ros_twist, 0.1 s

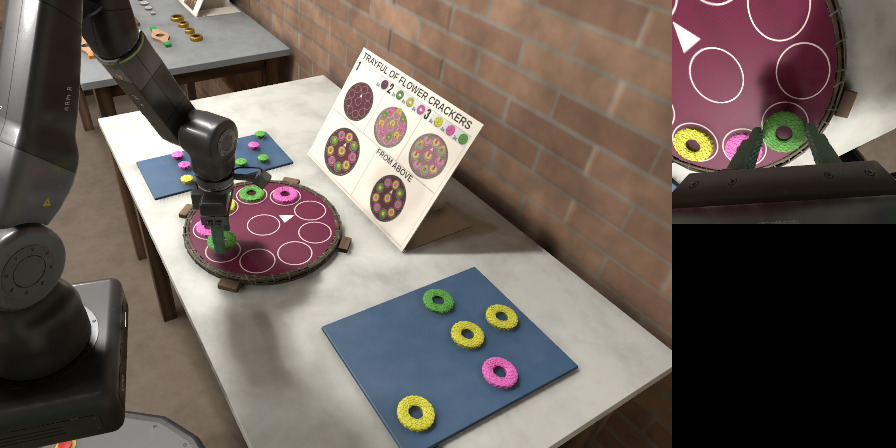R 353 209 50, 0 0 -100, -23 -97 0, 56. Base. Camera 331 -606 739, 23 74 -63, 96 -26 4

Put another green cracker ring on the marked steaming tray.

twist: {linear: {x: 0.006, y: -0.008, z: -0.001}, angular: {x: 0.00, y: 0.00, z: 0.00}}
gripper: {position: 0.054}
cmd_vel: {linear: {x: 0.000, y: 0.000}, angular: {z: 0.00}}
